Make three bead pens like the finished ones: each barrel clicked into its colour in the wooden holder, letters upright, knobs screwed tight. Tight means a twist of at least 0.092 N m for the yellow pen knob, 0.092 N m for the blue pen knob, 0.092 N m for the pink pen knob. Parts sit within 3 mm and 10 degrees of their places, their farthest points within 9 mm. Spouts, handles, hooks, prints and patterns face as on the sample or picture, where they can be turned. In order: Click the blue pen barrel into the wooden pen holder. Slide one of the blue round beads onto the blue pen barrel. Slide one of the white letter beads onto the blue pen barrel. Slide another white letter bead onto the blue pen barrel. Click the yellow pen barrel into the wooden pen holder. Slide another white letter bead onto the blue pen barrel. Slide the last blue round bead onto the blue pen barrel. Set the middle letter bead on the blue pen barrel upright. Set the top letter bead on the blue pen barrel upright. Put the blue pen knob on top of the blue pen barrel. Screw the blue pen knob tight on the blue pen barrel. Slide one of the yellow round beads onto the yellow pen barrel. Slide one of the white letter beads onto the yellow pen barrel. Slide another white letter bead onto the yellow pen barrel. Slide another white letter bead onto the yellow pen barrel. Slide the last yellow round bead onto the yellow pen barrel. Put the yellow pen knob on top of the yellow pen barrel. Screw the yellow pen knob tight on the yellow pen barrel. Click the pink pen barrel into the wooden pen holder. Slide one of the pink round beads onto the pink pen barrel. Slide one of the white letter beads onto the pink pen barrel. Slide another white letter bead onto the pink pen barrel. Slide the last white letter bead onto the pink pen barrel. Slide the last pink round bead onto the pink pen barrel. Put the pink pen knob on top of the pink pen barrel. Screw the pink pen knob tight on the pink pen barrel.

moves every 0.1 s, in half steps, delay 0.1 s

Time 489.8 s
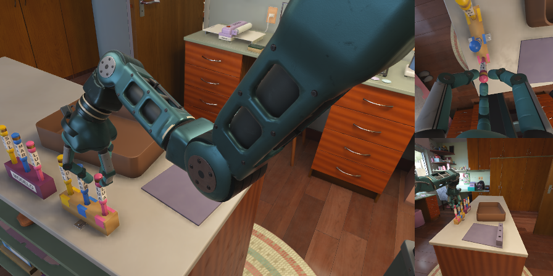C534 R449609374500600501588499548021t500481652i516509652m483510651e508560333

R498500501498432501500
R499500498500474500500i501501500
hold
R500502500
hold
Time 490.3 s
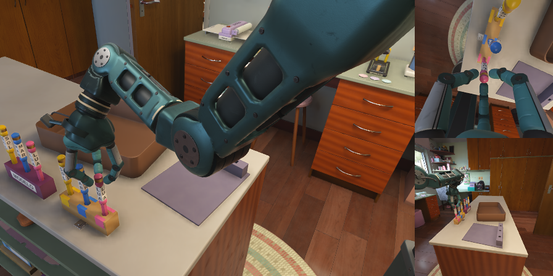C534 R448609373500600500569500572024t500480652i517510652m482510652e505557337

R501502502500496500500t500503500i498499500m502499500
R501502502500466500500t500505500i496498500m504498500
R500504500500438500500m504498500
R498504501499444498500t500505500i496498500m504497500
R500506500499468498500t500500499i496498500m504497500
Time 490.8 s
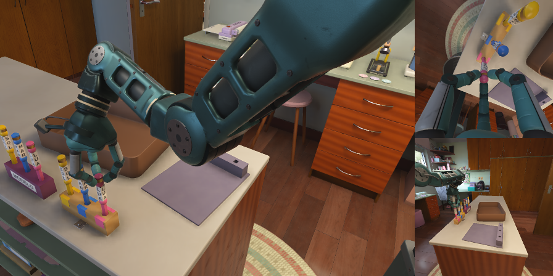C534 R448609374500600500543500590016t500484653i514508653m486508653e501553341

R500504500500494500500t500501499i499499499m502499499
R502504499500518500500t500505498i494497497m506497497
R500504500500556500500t500509496i490494494m510494494
R500504500500592500500t500510495i488493493m512493493
R499502498500610500500t500509496
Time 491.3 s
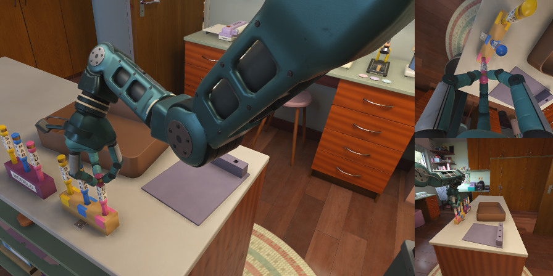C534 R448609374501600500569499572013t500485652i513507652m487507652e505557338

R499502498501612502500
R499502498501612502500i490494494
R499502498501612502500
R499502498501614502500
R500500500501606502500
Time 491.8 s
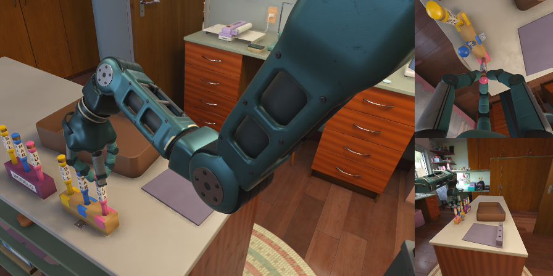C534 R448609374501600500598500478012t500485652i513507651m488507652e513564325

R498500501501568502500
hold
hold
hold
Rt500505498i495497498m506496497
Rt500501500i499500500m501500500
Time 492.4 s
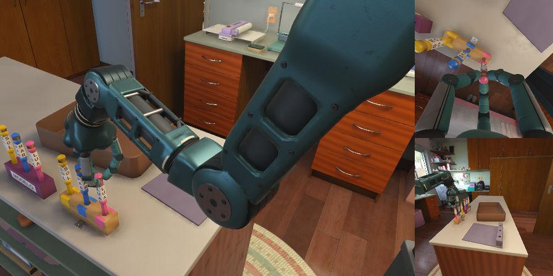C534 R448609374500600500587500450013t500485652i513507651m488507652e513565323

R500498500500492500500t500499500i501500500m499500500
R502500499499478498500t500498500i501501500m499501500
R502502499499442498500t500498499i501501499m498501499
R502502499499408498500t500498499i502501499m498501499
R500502500498390501500t500498500
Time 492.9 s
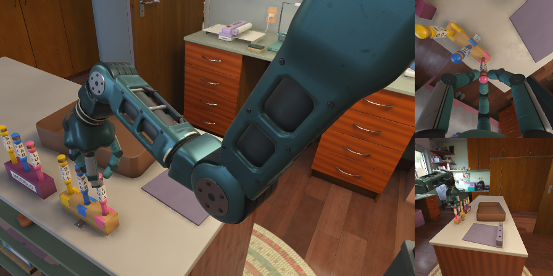C534 R448609374501600500597499477018t500482652i515508652m485508652e513564324

R499502503498384501500t500499500
R499502503500384500500i501501501m498501501
R499502503500392500500t500499500i501501501
R498502501498432501500
R500502500498474501500
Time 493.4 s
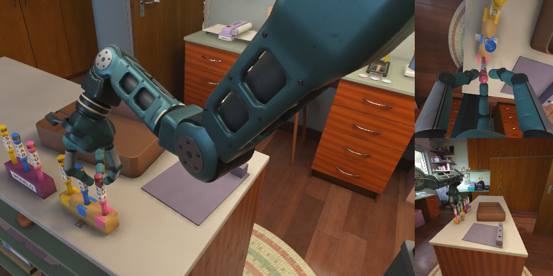C534 R448609374500600500571500571023t500480652i517510652m483510652e505557337

R502502499500496500500
Ri501500500
R500502500500494500500t500502500i498499500m502499500
R498504501500466500500t500504500i496498500m504497500
R498504501500440500500t500504500
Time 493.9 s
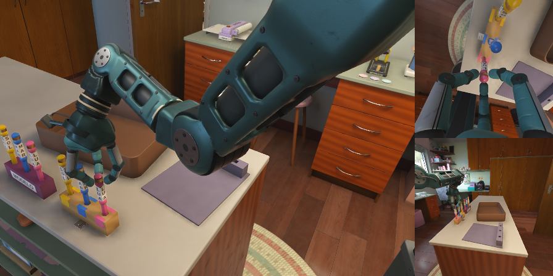C534 R448609374500600500566500575021t500481652i516509652m484509653e505557338

R498504501500446500500t500504500i496498500m505497500
R500504500500468500500t500499500i500500501m505497500
R500504500500494500500t500501499i498499499m503498498
R502504499499516498500t500505497i493496496m507496495
R500504500499556498500t500509496i489493494m509495494
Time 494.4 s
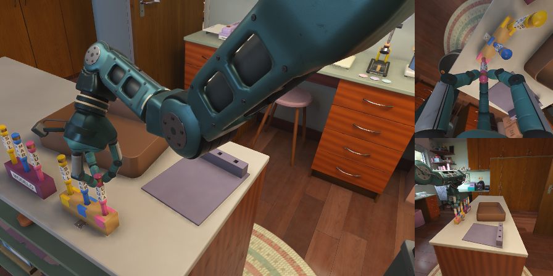C534 R448609374500600500541500591015t500483652i514508653m488507653e500553342

R500504500500592500500t500507497i492495495m507496496
R500502500501610502500i492495496
R502500499501614502500t500508497i491494496m508495496
R499500498500614500500i490494495m509494495
R499502498500612500500t500509496i489493494m510494494
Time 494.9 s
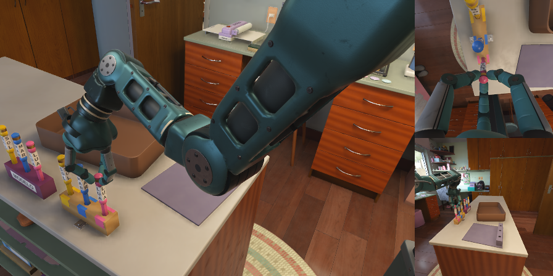C534 R449609374501600500598499518013t500484652i513507652m489507652e511562330

R497502499501612502500i490493494
R497502499503604501500i490493494
R497500499503566501500i490493494
R500500500501526502500
Rt500509496i490493494m509494495
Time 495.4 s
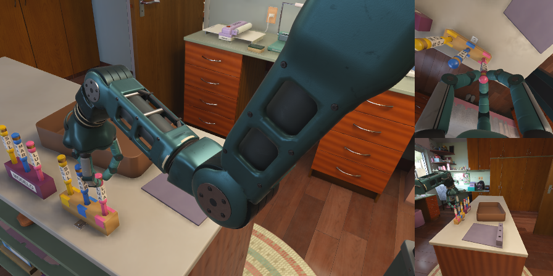C534 R448610374500600500587500450012t500484652i512507652m489507652e513565323

Ri490493494m509494495
R500500500t500507497i492494495m507495496
Rt500502499i497498499m503498499
R500498500499498498500t500499500i501500500m499500500
R500498500499492498500t500499500i501501500m499501500
R500500500500478500500t500499499i501501499m498501499
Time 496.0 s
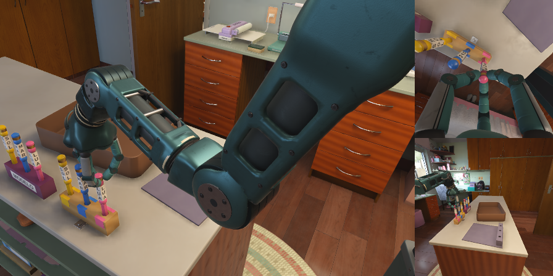C534 R448609374500600500587500451015t500483652i514508653m487507652e513565323

R502502499500442500500t500498499i501501499m498501499
R502502499500408500500i502501500
R500502500500390500500t500498500
R499502503500384500500m499501500
R499502503500384500500t500500501i501501500m498501501
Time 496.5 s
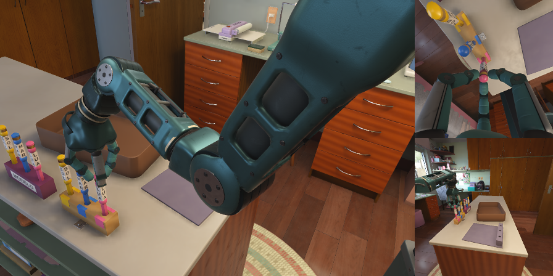C534 R449609373501600500600499507020t500480652i516509652m485508651e512563328

R499502503498392501500t500500501m497501501
R498502501498432501500i501501500
R500502500500474500500
hold
R500500500500500500500
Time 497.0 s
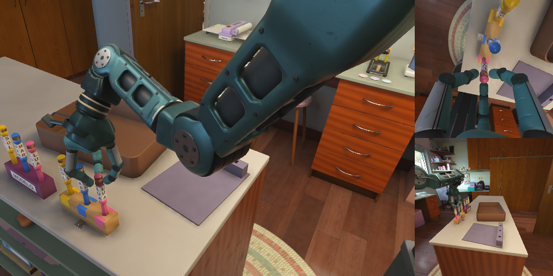C534 R448609374500600500569500572023t500480653i517510652m483510652e505557337

R500502500500494500500t500503500i498499500m502499500
R498504501500466500500t500505500i496498500m504498500
R498504501499440498500t500505500
R498504501499444498500t500505500i496498500m504498500
R500504500500468500500t500501500i500500499m504498500
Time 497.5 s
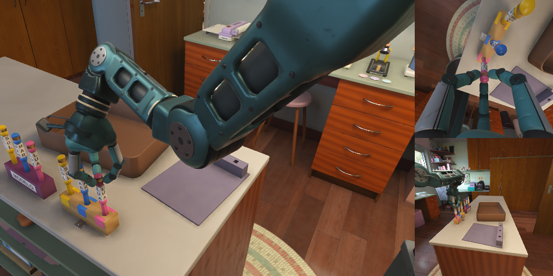C534 R448609374500600500546500589016t500484653i515509653m486508652e501553341

R502504499500494500500t500502499i498499499m501499499
R502504499500518500500t500505497i494496497m506497497
R500504500500556500500t500508496i490494495m508495495
R500504500500592500500i491495496
R500502500500610500500i491495496m509495496
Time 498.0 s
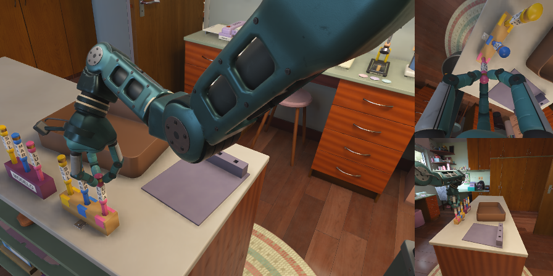C534 R448609374500600500555500584013t500486652i514508652m487507652e502555340

R500502500500612500500t500508496i490494495m510495495
R499502498501612502500t500509496i489494494m511494494
R499502498501614502500t500510496i489493494
R499502498501612502500
R499502498501604502500
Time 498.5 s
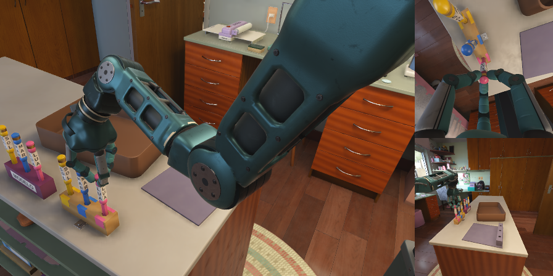C534 R448609374501600500600499498013t500486652i513508652m488507652e512563328

R499502498501568502500
R498502501
hold
hold
hold
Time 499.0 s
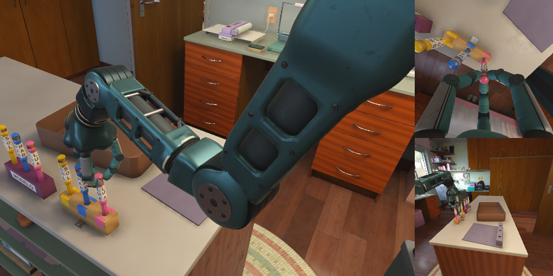C534 R448609374500600500587500450012t500486653i513508652m488507652e513565323

hold
R502500499t500505498i494497497m506497497
R502498499t500501500i499500500m501500500
R500500500499492498500t500499500i501500500m499500500
R500500500499478498500t500499500i501501500m499501500
R500500500500442500500t500498499i502501499m498501499
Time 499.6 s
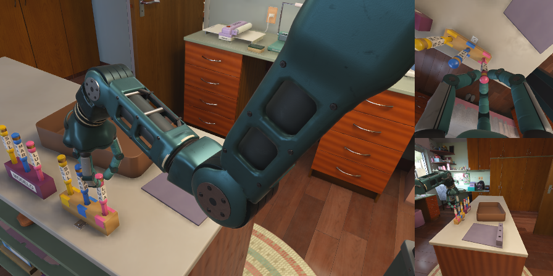C534 R448609374500600500590500457016t500484653i515509652m486508653e513564324

R502502499500408500500t500497499i502501499m498501499
R500502500500390500500t500496500i503502500m497502500
R499502503500384500500t500498500i501501500m498501500
R499502503500384500500t500498500
R499502503498392501500i500500501
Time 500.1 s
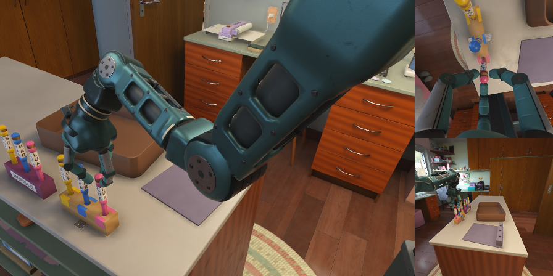C534 R448609374501600501592499539023t500481653i517510652m483510652e510561331

R498502501498432501500m499501501
hold
R501502497500496500500
hold
R500502500500494500500t500503500i497498500m503498500
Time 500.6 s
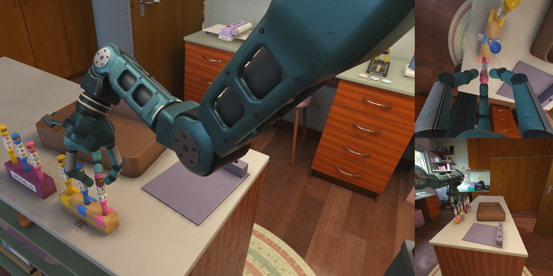C534 R448609374500600500569500572024t500479653i517510653m482510653e505557338

R499504503500466500500t500505500i495497500m505497500
R499504503500440500500t500505500i495497500
R500504500499446498500t500505500i495497500m505497500
R500504500499468498500t500501500i498499499m501499499
R500504500500494500500t500504498i494497497m506497497
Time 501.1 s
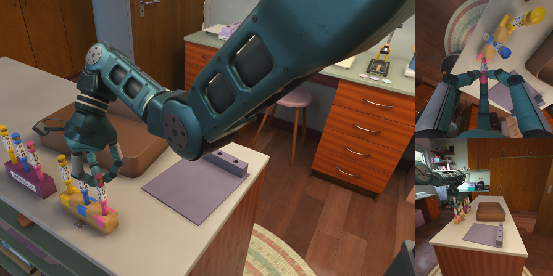C534 R448609374500600500541500591015t500484653i513508654m486508653e501553341

R500504500500518500500t500508496i490494494m510494494
R500504500500556500500t500510495i487492493m513492493
R500504500500592500500
R502502499500610500500i488493493
R501502497500612500500
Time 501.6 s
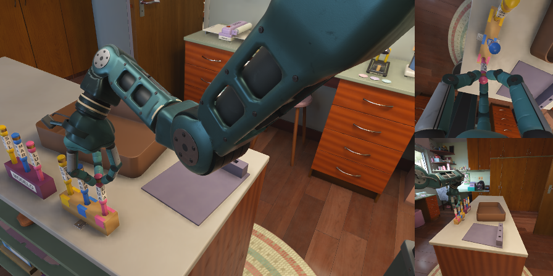C534 R448609374501600500577500564012t500485652i512507652m488507652e505557338

R499502498501612502500
R499502498503612501500
R499502498500612500500
R497502499500604500500
R497502499501568502500
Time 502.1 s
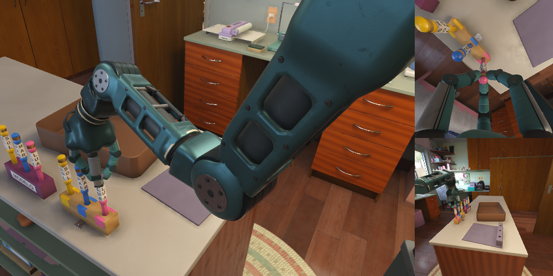C534 R449610374501600499592499461012t500485652i512507652m488507652e513564324

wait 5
R500502500
hold
Rt500510495i489493494m511493494
hold
hold
Rt500505498i495496497m505496497
R500500500t500499500i499500500m501500500
R500500500500492500500i501500500m499500500
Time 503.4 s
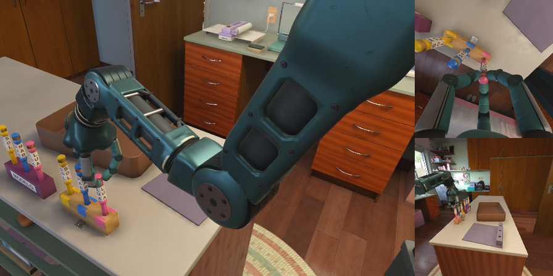C534 R448610374500600500587500451013t500485652i512507652m487507652e513565323

R500500500500478500500t500499500i501501500m499501500
R500502500500444500500t500498499i501501499m498501499
R502502499499408498500t500498499i502501499m498501499
R501502502500388500500t500496500i503502500m497502500
R499502503500384500500
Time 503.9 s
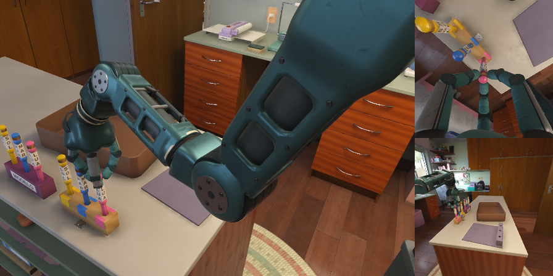C534 R449609373501600500599499487018t500481652i514508652m485508652e512564326

R499502503500384500500t500499500i502501500
R499502503500392500500
R498502501498432501500i501501500
R499502498498474501500
hold
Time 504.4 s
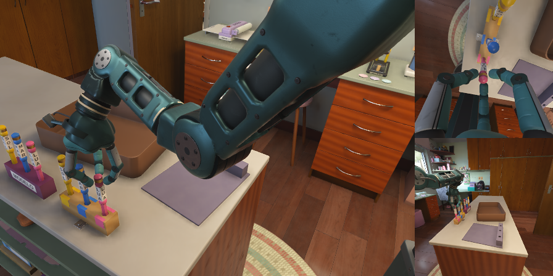C534 R448609374500600500569500572024t500479652i517510652m483510652e505557338

hold
R501502502500468500500t500502500i498499500m502499500
R499504503500436500500t500504500i496498500m504498500
R499504503500442500500t500504500
R498506501499468498500t500504500i496498500m504498500
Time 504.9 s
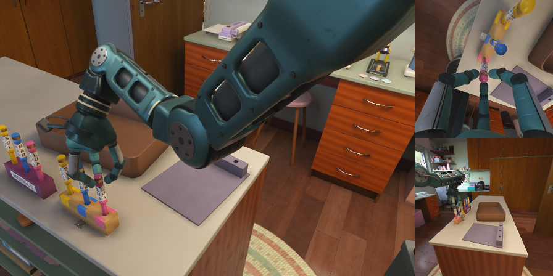C534 R449609374500600500551500586020t500481652i516509652m484509652e502554340

R499504498500494500500t500504500i496498500m504498500
R501502497500518500500t500499500i498499500m502499500
R502502499500556500500t500503498i495497497m505497497
R500504500500592500500t500507496i491495494m509495494
R500504500500610500500t500510496i488493493m512493493
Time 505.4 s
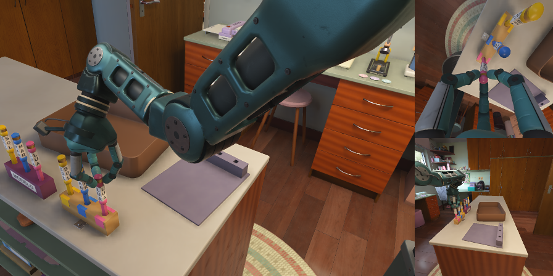C534 R448610374500600500554500584015t500483652i513508653m487507653e502555340

R500502500500612500500m511494494
R499500498501612502500t500509496i490494494
R499502498503612501500
R499502498500612500500
R498500501501606502500
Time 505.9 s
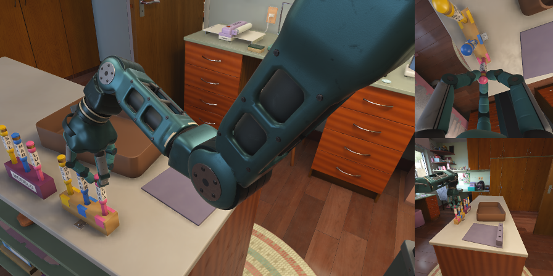C534 R449610374501600500600499499012t500484652i512507652m488507652e512563327

R498500501501568502500
hold
R500500500500504500500
hold
Rt500507497i493495496m508495496
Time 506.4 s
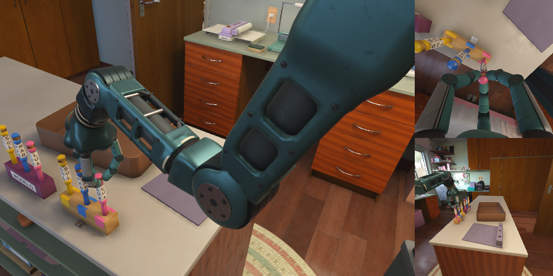C534 R448610374500600500587500450012t500484652i512507652m488507652e513565323

Rt500502499i497498499m503498499
R500498500t500499500i501500500m499500500
R500498500500492500500t500499500i501501500m499501500
R500500500500478500500t500498499i501501499m498501499
R502500499499442498500i502501499m498501499
R502502499499408498500t500498500
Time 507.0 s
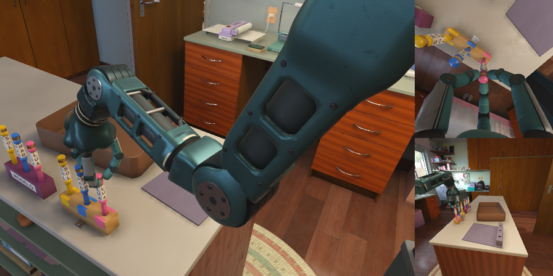C534 R448609374500600500592500461017t500482652i514508652m486508652e513565323

R500504500500388500500
R499504503500384500500
R499502503500384500500i502501501m498501501
R499500503498392501500m497501501
R498500501498432501500
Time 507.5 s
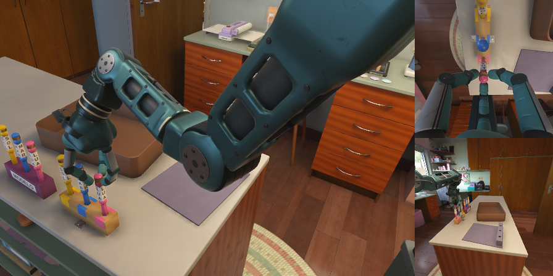C534 R448609374501600500577499564022t500480652i517510652m484509652e506558336

R500502500498474501500t500499500
R502504499500496500500
hold
R500502500500496500500t500502500i498499500m502499500
R500502500500466500500t500504500i496498500m504498500
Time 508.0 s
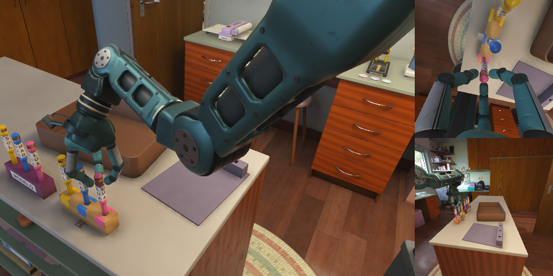C534 R449609374500600500568500573023t500480652i517510652m483510652e505557338

R498502501500438500500t500504500
R498504501500444500500t500504500i496498500m504498500
R498506501500468500500t500499500i501500500m504498500
R500506500500494500500t500499500m504498500
R502504499499518498500t500501499i498499499m501499499
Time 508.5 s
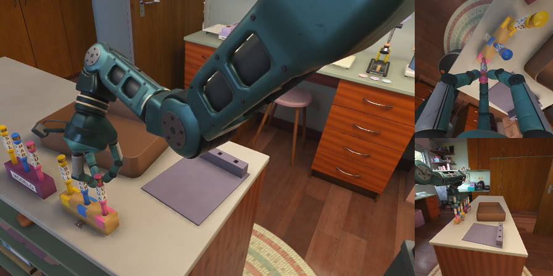C534 R448610374500600500539500592016t500482652i515509653m488507653e500553342

R502502499500558500500t500506498i492495497m506497497
R500502500500592500500t500508497i490494495m508496495
R500502500500610500500i493496496m507496496
R500502500500612500500t500508497i492495496m508495495
R499502498501612502500t500509496i491495495m509495495
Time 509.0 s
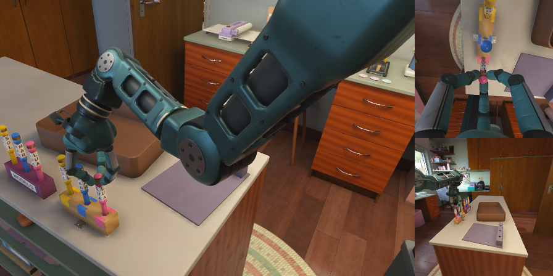C534 R449610374501600500588499547013t500484652i512507652m489506652e507559335

R499502498503612501500t500510496i489494495m510494494
R499502498502612499500t500511495i488493493m512493493
R497500499501606502500t500512494i486492492m513492492
R498500501501568502500
hold
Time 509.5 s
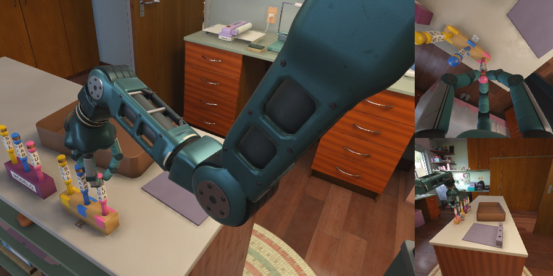C534 R448610374500600500589500454012t500484652i512507652m490506651e513565324

R498500501500504500500
hold
R500500500
Rt500509496i490494495m509494495
Rt500503498i496498498m503498498
R500498500t500499500i501500500m499500500
R500498500500492500500t500499500i501501500m499501500
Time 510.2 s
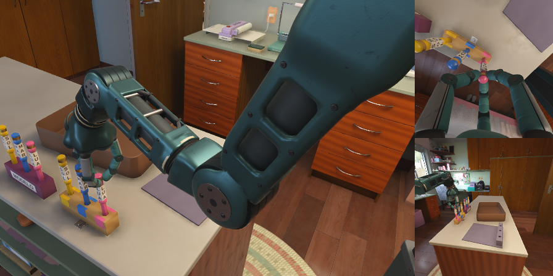C534 R448610374500600500587500450013t500483652i513507652m489506652e513565323

R500498500500478500500t500499500i501501500m499501500
R503500501500442500500t500498499i502501499m498501499
R503504501499408498500t500497499i502501499m498501499
R500504500500388500500t500498500
R498502501500384500500
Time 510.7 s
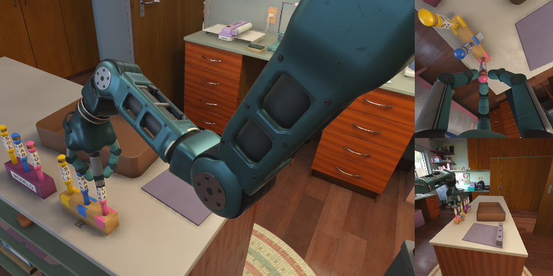C534 R449609374501600500600499497020t500480652i515509652m486508651e512564326

R499502503500384500500t500501501i501501501m497502501
R499502503498392501500t500501500
R498502501498432501500i501501501
R500502500500474500500
Rt500499500
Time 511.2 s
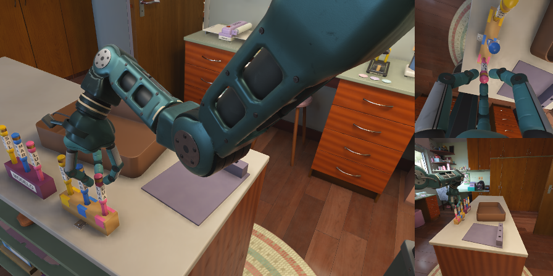C534 R448609374500600500569500572023t500480652i517510653m483510652e505557338

hold
R500502500500496500500t500502501i497498500m501499501
R498502501500466500500t500504501i495497500m503498501
R498502501500438500500t500505500m504498500
R498504501500444500500t500506500i495497500m505497500
